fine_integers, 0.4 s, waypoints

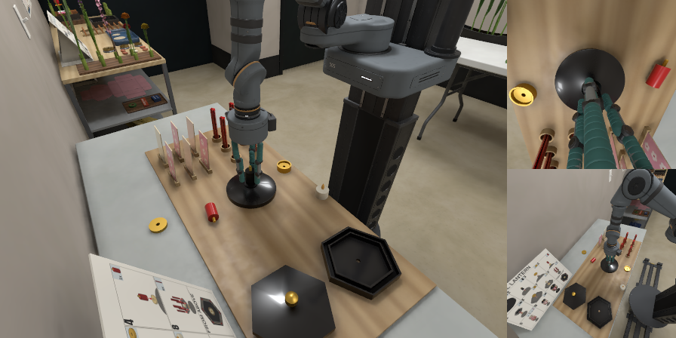R 504 46 67, 0 0 -100, 70 72 0, 35. Base. Camera 808 582 594, -39 -67 -63, -85 53 -3
50363,4648,6738,11795,29100,27,3546,0,0,0

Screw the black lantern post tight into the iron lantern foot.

50363,4649,6738,11514,29213,23,2248,-1,-1,0
